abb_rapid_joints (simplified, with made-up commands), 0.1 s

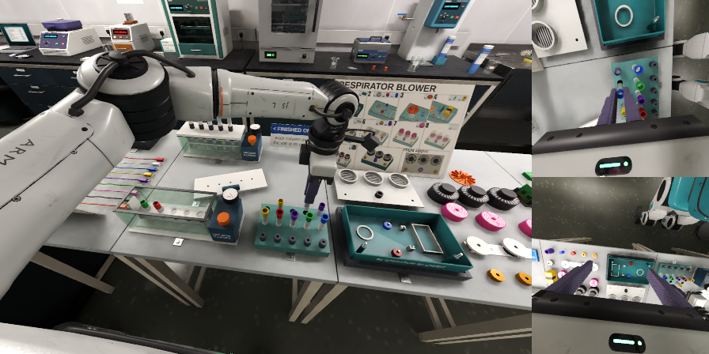R joints 165 69 -128 107 -57 115 -144, 320 -380 366, 0 0 -100, 0 100 0, 128. L joints 100 -2 -105 68 -75 81 -21, 487 -54 113, 0 1 -100, -100 -2 0, 15. Torso joints 395. Base. Head 9 46. Camera 150 13 516, 69 11 -72, 16 -99 0
T_ROB_R: MoveAbsJ [164.8,69.0,-128.2,106.5,-57.4,115.1,-143.7], v10, fine, tool0;
T_ROB_R: g_MoveTo 128.0;
T_ROB_L: MoveAbsJ [99.8,-2.1,-104.6,67.8,-75.2,80.5,-21.4], v10, fine, tool0;
T_ROB_L: g_MoveTo 15.3;
Set_torso [395.3];
Set_base [0.0,0.0,0.0];
Set_head [9.1,45.6];

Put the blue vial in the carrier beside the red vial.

T_ROB_R: MoveAbsJ [164.8,68.9,-128.2,106.6,-57.3,115.1,-143.6], v10, fine, tool0;
T_ROB_L: MoveAbsJ [105.5,3.7,-102.7,74.0,-71.9,83.9,-21.3], v400, fine, tool0;
T_ROB_L: g_MoveTo 13.3;
Set_base [-0.1,0.0,0.0];
